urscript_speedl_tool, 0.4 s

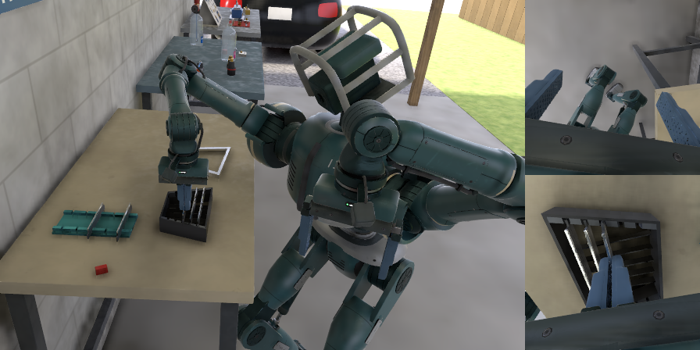R -146 592 901, 1 100 5, -100 1 -2, 2. L 152 414 512, 0 100 0, -93 0 36, 110. Base. Camera 656, 4 48 87, 100 -7 0

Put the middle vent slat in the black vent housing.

speedl(in_tool([-0.001, 0.002, 0.019, -0.01, 0.06, 0.00]), a=5) # right
rq_move(255) # right
speedl(in_tool([0.000, 0.000, 0.000, 0.00, 0.00, 0.00]), a=5) # left
rq_move(0) # left
set_base([0.000, 0.000, 0.000])
